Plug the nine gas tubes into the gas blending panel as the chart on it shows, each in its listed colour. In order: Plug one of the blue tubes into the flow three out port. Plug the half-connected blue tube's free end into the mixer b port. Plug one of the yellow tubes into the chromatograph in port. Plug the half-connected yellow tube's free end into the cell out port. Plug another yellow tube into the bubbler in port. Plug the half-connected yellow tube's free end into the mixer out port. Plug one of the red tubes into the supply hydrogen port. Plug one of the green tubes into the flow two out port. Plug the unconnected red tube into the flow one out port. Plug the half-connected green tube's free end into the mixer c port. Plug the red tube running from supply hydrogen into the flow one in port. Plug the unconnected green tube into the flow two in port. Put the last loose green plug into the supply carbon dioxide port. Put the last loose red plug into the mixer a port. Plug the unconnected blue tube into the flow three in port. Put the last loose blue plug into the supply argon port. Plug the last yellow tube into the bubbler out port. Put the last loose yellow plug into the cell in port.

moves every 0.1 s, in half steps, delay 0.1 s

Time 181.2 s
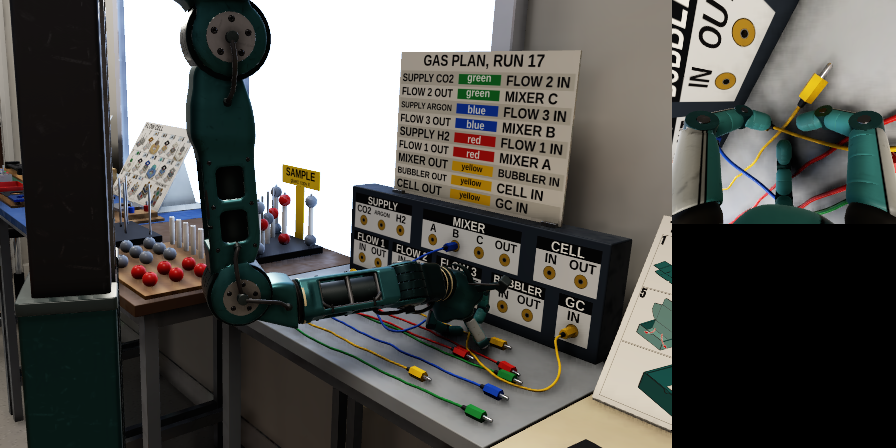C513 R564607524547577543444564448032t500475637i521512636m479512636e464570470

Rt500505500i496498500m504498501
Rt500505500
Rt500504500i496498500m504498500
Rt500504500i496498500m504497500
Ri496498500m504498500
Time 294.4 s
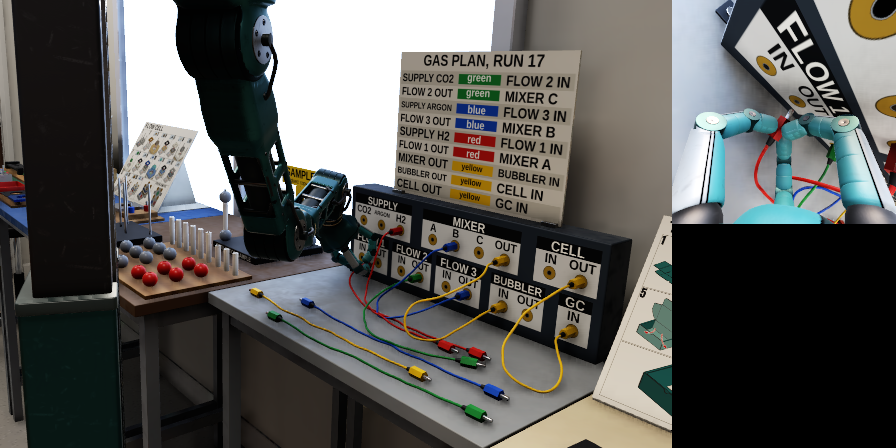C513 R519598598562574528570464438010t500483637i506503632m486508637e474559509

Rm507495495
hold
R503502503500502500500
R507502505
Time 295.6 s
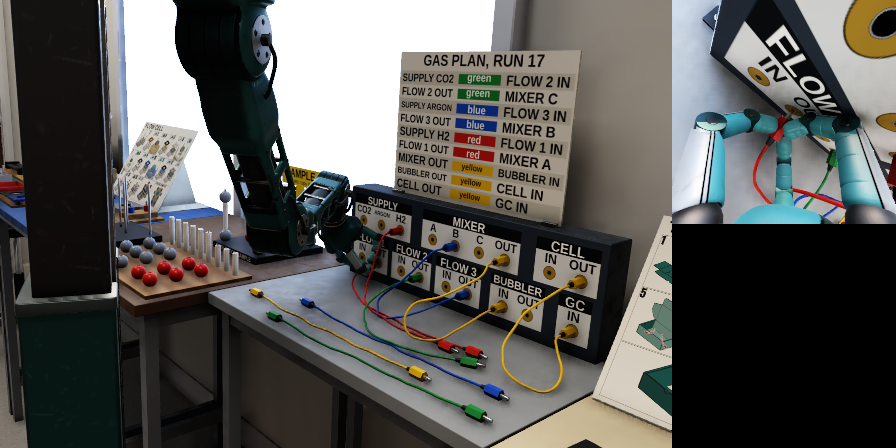C513 R522599600564572527568464436011t500483637i507504632m486508637e475558511

R503494503524484470500i500500501m507494494
R503492503527484468500i497498498m508494493
R504490502521486473500t500507495i496498497m509493493
R505492503512494487500m509493493
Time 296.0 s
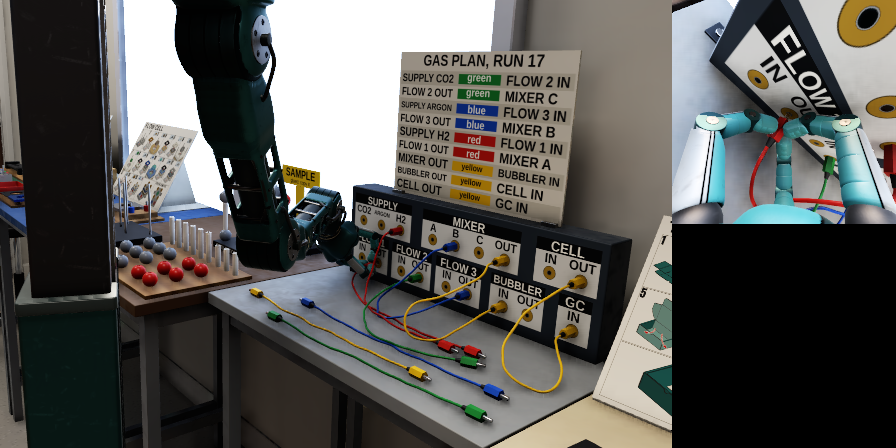C513 R522598601573553544567461437010t500483636i506503633m486508636e471563501

R507496505506498495500m509493493
R508498506m509493494
R508496506i499500500m509493493
Rm509493493
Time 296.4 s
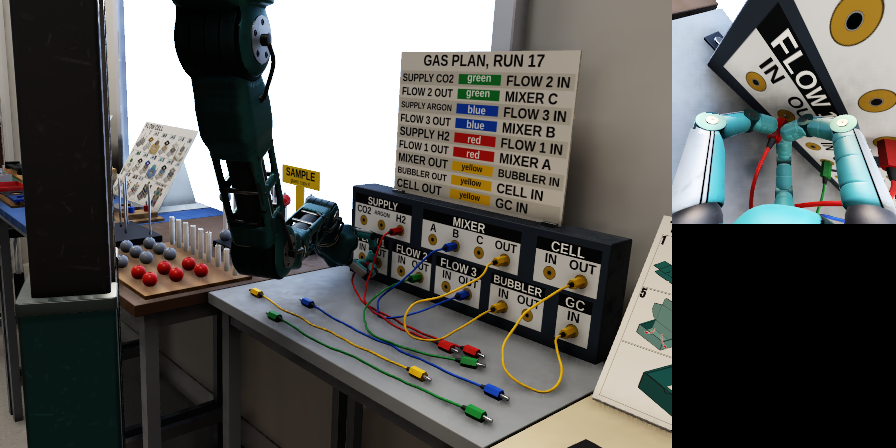C513 R523598601574548548567460437009t500483636i504503631m486508636e471564500

Rm509493493
Rm509493493
Rm509493493
Rt500504498m505496497
R501496501t500499500m501500500
Ri501501500m499500500
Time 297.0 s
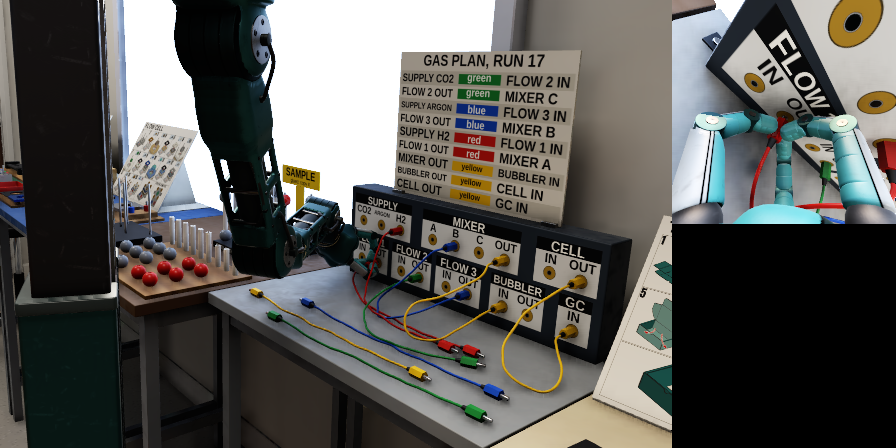C513 R523597601574548548567460437009t500483637i504502631m486508637e471564500

R501498501t500498500i502501500m498501500
R500502500501496492500t500498500i503502500m498501500
R497506497501490477500t500497500i503502501m497502500
R493510495503484468500i503502501m497502500
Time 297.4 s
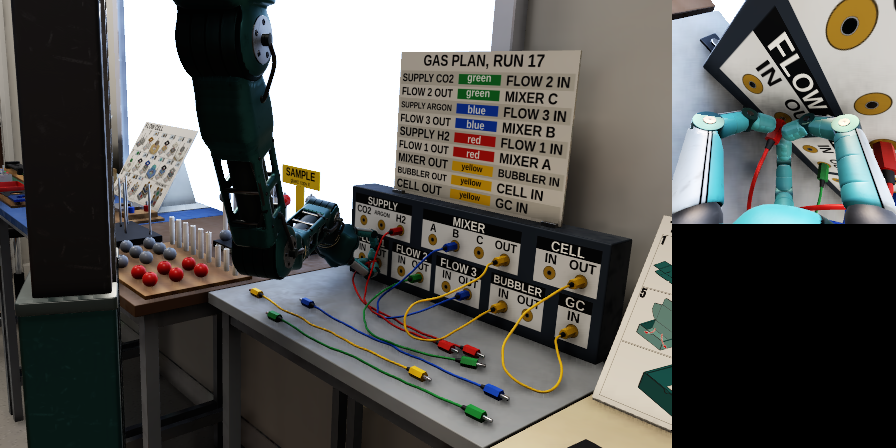C513 R523597602576542551565456439014t500480637i507504631m484509637e470564499

R493510495504484462500i503502501
R496508496505486461500i507504503m499500500
R496508496505486461500t500501500i508504503
R497506497503488470500t500507500i500500504m505497500
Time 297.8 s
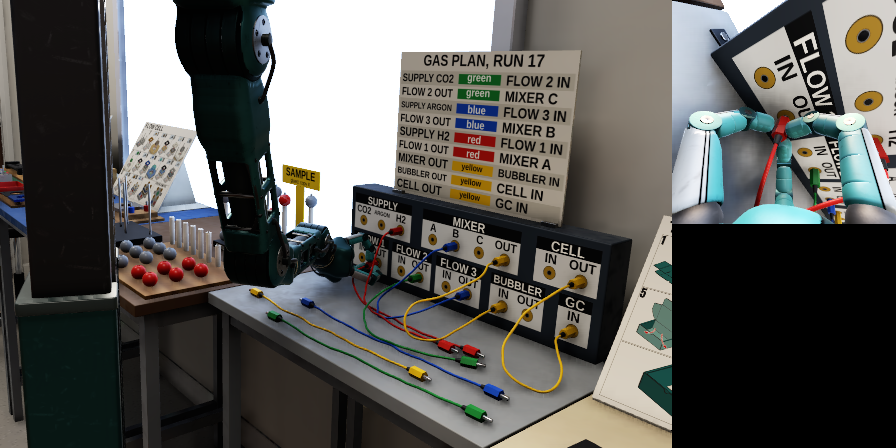C513 R522598601578517560557440444021t500479636i513507634m482511637e468566494

R497504497501494486500i499499503
R500500500
Ri498499500m505497499
Rt500503498i496497497m505497497
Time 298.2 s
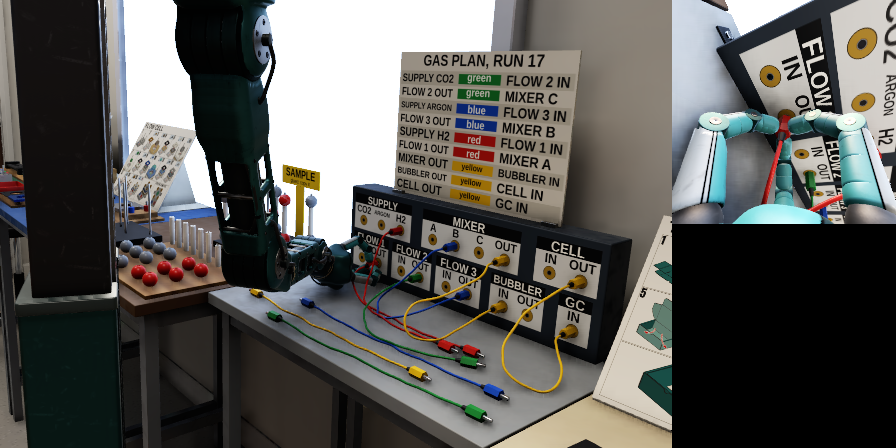C513 R522599601577512562554436446014t500485637i512507637m486508637e468566493

Rt500509493i487493490m513493490
Rt500513490i482490484m517490485
hold
Ri482489484
